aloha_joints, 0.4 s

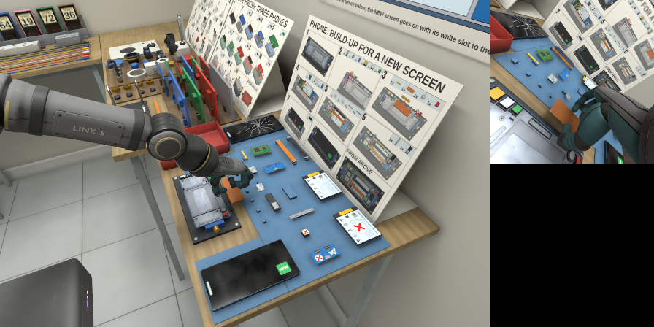R joints 94 -49 113 109 53 23 0, 496 212 33, 1 0 -100, 100 -8 1, 15, tips 14 20 91, 15 58 92, 5 37 56. Torso joints 476. Base. Camera 366 -216 508, 26 70 -66, 92 -39 -5
[1.647, -0.853, 1.974, 1.904, 0.925, 0.401, -0.001, 0.18, 0.014, 0.020, 0.091, 0.015, 0.058, 0.092, 0.005, 0.037, 0.056, 0.476, 0.000, 0.000, 0.000]

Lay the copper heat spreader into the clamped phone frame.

[1.335, -0.843, 1.842, 2.096, 0.890, 0.397, 0.135, 0.14, 0.014, 0.021, 0.090, 0.015, 0.054, 0.091, 0.005, 0.037, 0.056, 0.476, 0.000, 0.000, 0.000]
